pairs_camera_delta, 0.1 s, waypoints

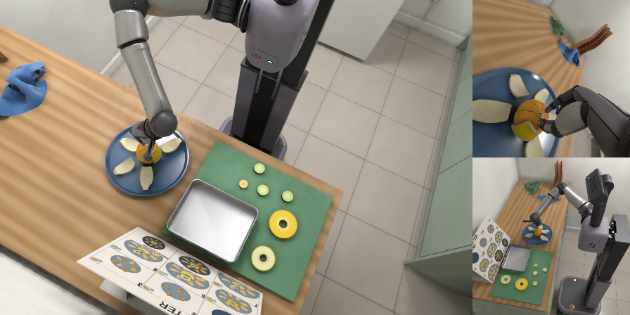R -276 -41 1003, -1 46 89, -86 -46 22, 6, tips 13 24 104, 14 51 104, 5 36 61, -8 34 55. Base. Camera 1016, 10 -42 -90

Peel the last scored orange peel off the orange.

position x=-1 y=+8 z=+16 rotation rx=-0.3 ry=+0.5 rz=-0.2 grip=+2 thumb thumb_x=+0 thumb_y=-1 thumb_z=+0 index index_x=+0 index_y=+3 index_z=+1 middle middle_x=+0 middle_y=+1 middle_z=+1 ring ring_x=+0 ring_y=+0 ring_z=+1 | base forward=+0 left=+1 turn_left=+0.0
